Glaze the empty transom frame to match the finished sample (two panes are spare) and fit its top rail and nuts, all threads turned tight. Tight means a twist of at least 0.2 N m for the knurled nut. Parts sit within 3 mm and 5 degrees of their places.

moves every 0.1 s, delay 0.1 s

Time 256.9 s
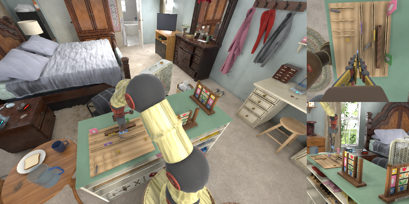C543 R448686376496600499460499592003e500548312

R553485517500500500500
R552484517
R552484517500500500500
R552484517499500500500
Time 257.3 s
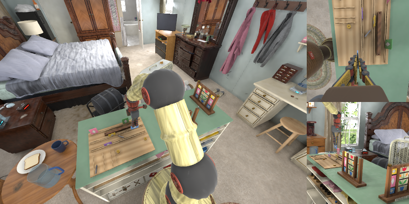C543 R470680383494600499460499592003e511544310

R553484516
R553484516500500500500
R552484517
R552484516500500500500
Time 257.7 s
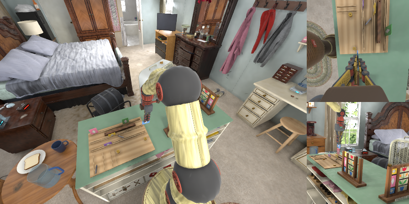C543 R492673390493600498460499592003e520542309

R552484517
R552484517499500500500
R552484517
R552485517500500500500
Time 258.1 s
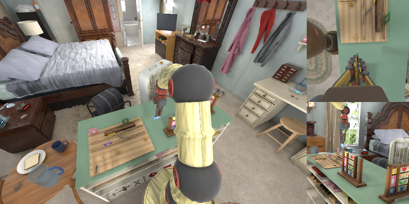C543 R514667397491600497460499592003e527541311

R552485516
R552485516500500500500
R552485516
R552486516500500500500
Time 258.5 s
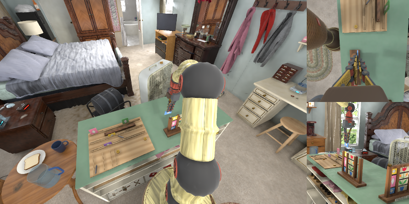C543 R536661404490599496460499592003e534542314

R552486516500500500500
R552486516
R551486516500500500500
R551486516
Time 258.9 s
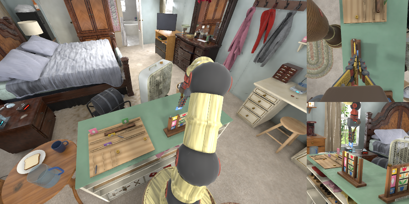C543 R558656411489599496460500592003e542545320

R551487515500500500500
R548491514500500500500
R543498512500500500500
R534508509500500500500
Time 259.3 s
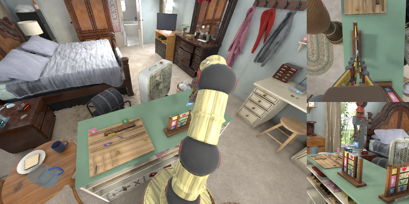C543 R579652418488599495460500592003e551550327

R524517507
R513524503
R506525501
R502520499
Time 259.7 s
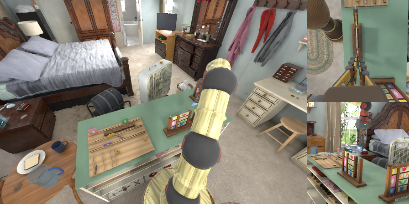C543 R590659421487599494460500592003e557556333

R501512498
R500505498
hold
hold
